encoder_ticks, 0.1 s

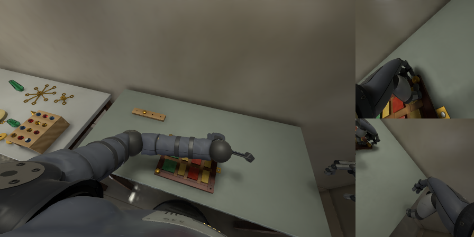R joints 74 111 -93 123 -88 35 168, 358 -443 165, 0 0 -100, 94 35 0, 54, tips 15 12 124, 24 81 126, 6 81 126, -10 40 66, -21 39 59. L joints 42 7 -80 99 6 -92 80, 442 -76 20, 0 0 -100, -100 1 0, 15, tips 17 -26 106, 18 -68 107, 7 -44 74, -10 -40 66, -21 -39 59. Torso joints 780. Base. Camera 121 21 634, 58 17 -80, 28 -96 0
2891,3311,990,3451,1052,2451,3960,54,15,12,124,24,81,126,6,81,126,-10,40,66,-21,39,59,2523,2130,1135,3177,2115,996,2959,15,17,-26,106,18,-68,107,7,-44,74,-10,-40,66,-21,-39,59,780,0,0,2048

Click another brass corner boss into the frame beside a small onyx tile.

2891,3311,990,3451,1051,2450,3960,54,15,12,124,24,81,126,6,82,126,-10,40,66,-22,39,59,2522,2130,1134,3174,2114,999,2959,15,18,-26,107,18,-68,107,7,-44,74,-10,-40,66,-21,-39,59,780,0,0,2048
